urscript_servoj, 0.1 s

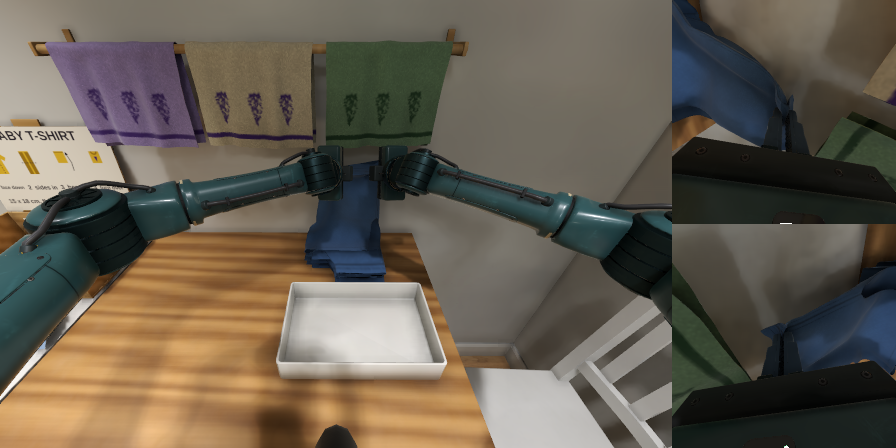R joints 85 29 -85 82 30 -47 -22, 716 -101 1045, 90 18 -39, -40 0 -92, 3. L joints 88 13 -90 72 28 -50 -14, 715 -8 1046, 90 -20 -38, 39 0 92, 7. Torso joints 365. Base. Head 0 35. Camera 118 0 1310, 82 0 -57, 0 -100 0
servoj([1.4853, 0.5131, -1.4855, 1.4289, 0.5207, -0.8163, -0.3802]) # right
rq_move(248) # right
servoj([1.5407, 0.2324, -1.5708, 1.2636, 0.4813, -0.8757, -0.2472]) # left
rq_move(239) # left
set_torso([0.365])
set_base([0.000, 0.000, 0.0000])
set_head([0.0010, 0.6123])

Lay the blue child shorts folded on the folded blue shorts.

servoj([1.4606, 0.4825, -1.5107, 1.3426, 0.4464, -0.7377, -0.3364]) # right
rq_move(245) # right
servoj([1.5070, 0.1901, -1.5867, 1.1607, 0.4104, -0.7989, -0.2193]) # left
rq_move(238) # left
set_torso([0.361])
set_base([0.000, 0.000, 0.0001])
